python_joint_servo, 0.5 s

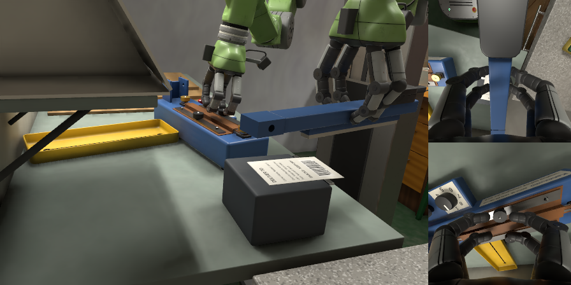R joints -37 19 20 75 119 138 91, 509 77 74, 16 -6 -98, 34 94 0, 29, tips 19 -22 131, 18 23 131, -18 21 130, -18 -21 130. L joints 26 -7 80 41 117 152 0, 483 396 160, 0 0 -100, 1 100 0, 29, tips 18 22 146, 18 -23 146, -18 -23 146, -18 22 146. Torso joints 825. Base. Camera 926 731 292, -50 -79 -35, -85 52 5
right.servo_j([-0.641, 0.324, 0.355, 1.303, 2.074, 2.405, 1.589])
right.gripper.move(0.029)
right.move_thumb(0.019, -0.022, 0.131)
right.move_index(0.018, 0.023, 0.131)
right.move_middle(-0.018, 0.021, 0.130)
right.move_ring(-0.018, -0.021, 0.130)
left.servo_j([0.458, -0.114, 1.392, 0.719, 2.037, 2.651, 0.000])
left.gripper.move(0.029)
left.move_thumb(0.018, 0.022, 0.146)
left.move_index(0.018, -0.023, 0.146)
left.move_middle(-0.018, -0.023, 0.146)
left.move_ring(-0.018, 0.022, 0.146)
torso.move(0.825)
base.move(0.000, 0.000, 0.000)

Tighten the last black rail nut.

right.servo_j([-0.601, 0.256, 0.423, 1.316, 2.294, 2.284, 0.823])
right.gripper.move(0.017)
right.move_thumb(0.019, -0.018, 0.131)
right.move_index(0.018, 0.015, 0.131)
right.move_middle(-0.018, 0.014, 0.131)
right.move_ring(-0.018, -0.013, 0.131)
left.servo_j([0.458, -0.113, 1.395, 0.717, 2.036, 2.653, -0.002])
left.gripper.move(0.014)
left.move_thumb(0.018, -0.011, 0.129)
left.move_index(0.019, 0.023, 0.118)
left.move_middle(-0.017, 0.023, 0.119)
left.move_ring(-0.017, -0.024, 0.118)
